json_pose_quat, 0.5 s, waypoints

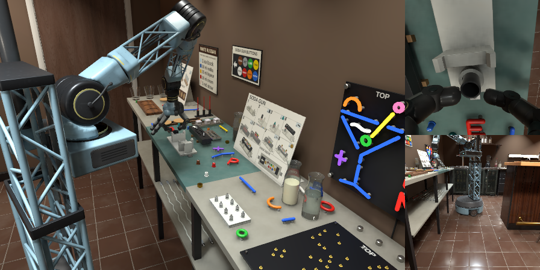R 678 369 959, 8 4 -100, -87 49 -5, 31, tips 0 -28 158, 30 125 157, 0 26 160, -30 125 157. Base. Camera -242 -886 1554, 62 69 -37, 74 -67 0
{"arm": {"position": [0.678, 0.369, 0.959], "rotation": [0.043, -0.503, 0.863, -0.002], "gripper": 0.031, "thumb": [0.000, -0.028, 0.158], "index": [0.030, 0.125, 0.157], "middle": [0.000, 0.026, 0.160], "ring": [-0.030, 0.125, 0.157]}, "base": [0.000, 0.000, 0.000]}

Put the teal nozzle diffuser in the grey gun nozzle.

{"arm": {"position": [0.678, 0.368, 0.971]}}
